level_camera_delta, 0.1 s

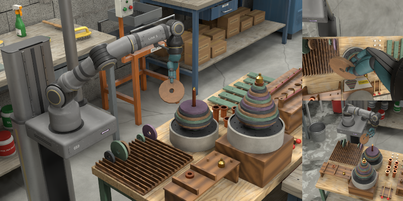R 54 810 1677, -3 64 -76, 3 77 64, 5, tips 14 30 105, 20 47 107, 3 48 105. Base. Camera 1089, -2 47 88, 100 4 0

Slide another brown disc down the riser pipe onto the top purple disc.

R522496511472478498495t501523490i497481492m500494497 B500500500
